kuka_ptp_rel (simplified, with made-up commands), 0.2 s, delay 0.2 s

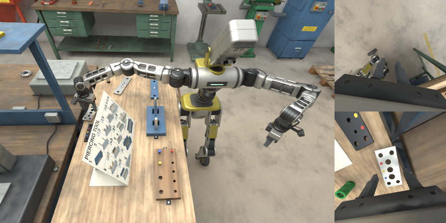R joints 82 113 -103 45 107 -78 -57, 33 -776 56, 0 0 -100, -22 -98 0, 68. L joints 101 52 -89 108 99 -97 101, 419 219 176, 0 1 -100, 70 -71 0, 29. Torso joints 418. Base. Camera 884 -380 921, -68 10 -73, 8 100 5

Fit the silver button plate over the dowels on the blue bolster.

R: PTP_REL {A1 2.24, A2 -0.84, A3 -3.98, A4 -0.95, A5 1.16, A6 1.59, A7 -0.43}
